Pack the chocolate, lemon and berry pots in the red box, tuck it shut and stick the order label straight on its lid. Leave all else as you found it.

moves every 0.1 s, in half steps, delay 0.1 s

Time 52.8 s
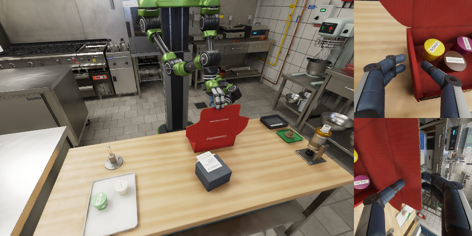C535 R550600408517557420512418444032t500475645i512524646m488524647e499585512 L576652436500561421400500500030t500524646i512477646m488477646e574618564

hold
hold
L498498502
L496498501
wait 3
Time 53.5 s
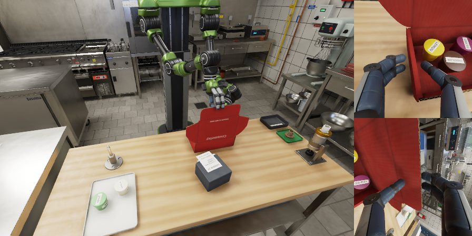C535 R549600408517557420512418444032t500475645i512524646m488524647e499585512 L576652436500561421400500500030t500524646i512477646m488477646e574618564

Rt500504500i500496500m500495500 Lt500495500i500504500m500504500
Rt500505500i500495500 Lt500494500
Rt500505500m500495500 Li500504500m500504500
Rt500505500i500495500m500495500 Lt500494499i500504500m500504500
Rt500505500i500495500m500495500 Lt500494500i500504500m500504500
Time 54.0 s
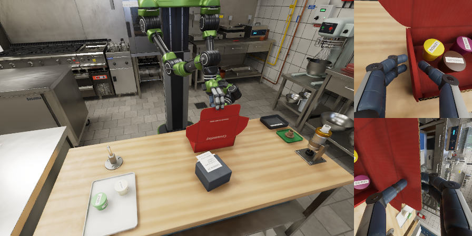C535 R549600408517557420512418444023t500480645i512520646m488519647e499585512 L576652436500561421400500500020t500519646i512481646m488481646e574618564

Rt500505500i500495500m500495500 Lt500495500i500504500m500504500
Rt500505500i500495500m500494500 Lt500495500i500505500m500505500
Rt500502500i500495500m500494500 Lt500495500i500505500m500505500
Rt500502499i500498499m500498499 Lt500499500i500505500m500505500
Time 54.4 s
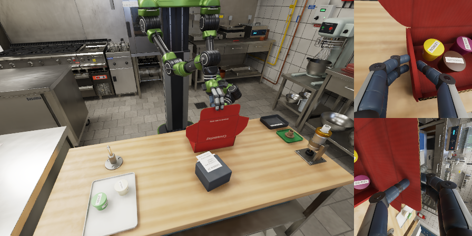C535 R549600408517557420512418444013t500484646i512515647m488514647e499585512 L576652436500561421400500500010t500513646i512486647m488486646e574618564

Rt500507497i500495498m500495497 Li500499500m500505500
Rt500512495i500493497m500492496 Lm500505500
Rt500513495i500492497 Lt500495498i500504498m500501499
Ri500492497m500491497 Lt500489496i500508498m500504498
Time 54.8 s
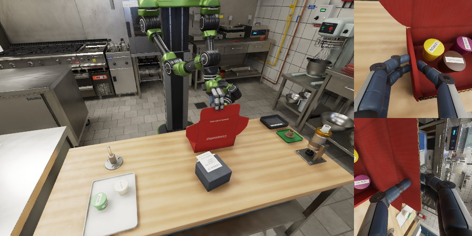C535 R549600408517558420512418444008t500487644i512513646m488512646e499585511 L576652436500561421400500500009t500513646i512485647m488490647e574618564

Ri500492497 Lt500485494i500511496m500508496
R497498504 Lt500486494i500511496m500509496
R496498512496500499500
R493500519492500497500
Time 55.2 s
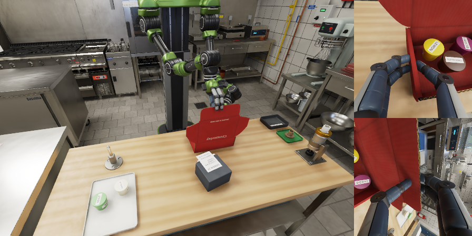C535 R549600408517558420512418444006t500489644i512512646m488511646e499584511 L576652435500561421400500500005t500511645i512487647m488490646e574618564

R492502531488500496500
R489504537486500496500
R488506539480500495500
R489510537475502494500
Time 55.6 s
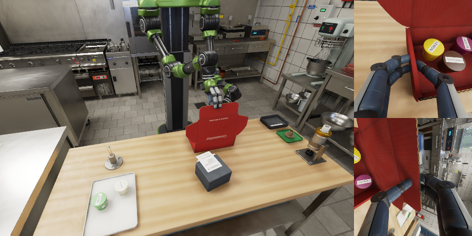C535 R548601413518553417511415448005t500490644i512511646m488511646e498590516 L576652435500561421400500500005t500511645i512487647m488490646e574618564

R489514533467502493500
R492516531459500490500i500492497m500491497
R490518529455500490500
R490520527453500489500
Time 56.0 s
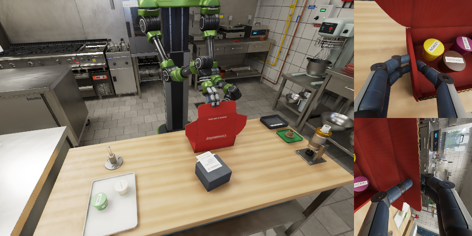C535 R547602418520535408507406466005t500490643i512512646m488512646e494602526 L576652436500561421400500500005t500511645i512487647m488490646e574618564

R490522525453500489500
R493524521453500489500t500506498i500490496m500489495
R493526519453500489500
R494528517453502489500
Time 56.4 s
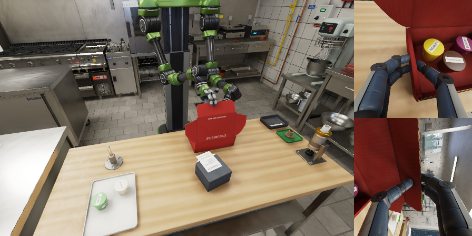C535 R547604422521509403502400491004t500491643i512512646m488512646e488612538 L576652436500561421400500500005t500511645i512487647m488490646e574618564

R492530517453502489500
R492532515453500489500
R495538509459500490500
R495544503465500493500
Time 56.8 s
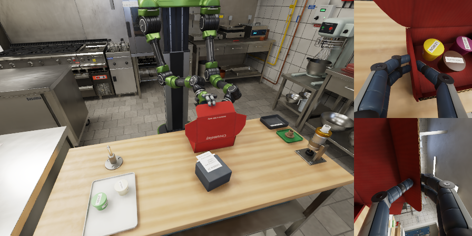C535 R546608424520481404496402518003t500492643i512512646m488511646e482617547 L576652436500561421400500500005t500511645i512487647m488490646e574618564

R499548496473500494500
R499550492478500495500t500503499m500489496
R502548486484498496500i500490496
R503544480488500496500
